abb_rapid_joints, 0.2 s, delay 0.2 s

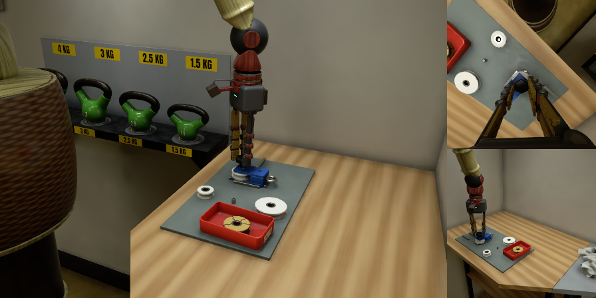R joints 51 38 21 93 0 28 -16, 402 -451 924, -1 0 -100, 57 82 0, 31. Torso joints 367. Base. Camera -324 -907 1303, 75 53 -39, 59 -81 2
MoveAbsJ [50.5,38.3,21.1,92.9,-0.2,27.7,-15.8], vmax, fine, tool0;
g_MoveTo 30.9;
Set_torso [366.8];
Set_base [0.0,0.0,0.0];

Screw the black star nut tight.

MoveAbsJ [50.6,38.1,21.6,92.3,0.3,28.1,35.4], vmax, fine, tool0;
g_MoveTo 0.0;
Set_base [0.1,0.0,0.0];
